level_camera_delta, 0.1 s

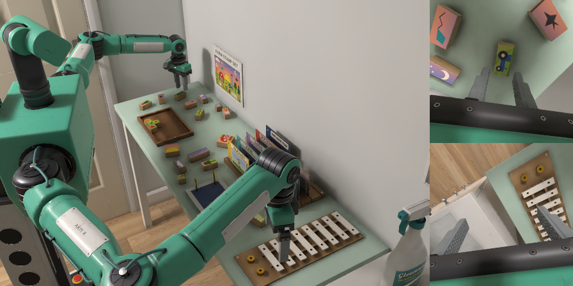R 97 784 737, 0 100 0, -15 0 99, 110. L -211 948 1855, 1 100 0, -75 0 66, 37. Base. Camera 1004, -3 57 82, 100 6 0

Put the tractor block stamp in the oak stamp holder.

R500500500 L500500500500500500500 B500500500
